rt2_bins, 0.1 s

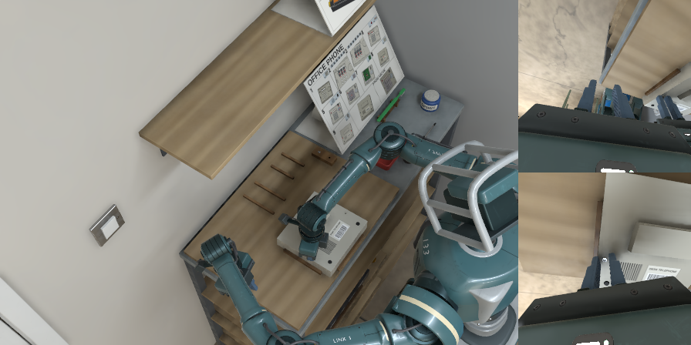R 411 113 70, 0 0 -100, 34 -94 0, 17. L 462 336 149, -33 -6 -94, 16 -99 1, 30. Base. Camera -26 770 1639, 38 -42 -82, -81 -59 -8

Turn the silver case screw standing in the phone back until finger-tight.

0 128 128 128 128 128 168 216 128 128 128 128 128 128 185 128 128 128
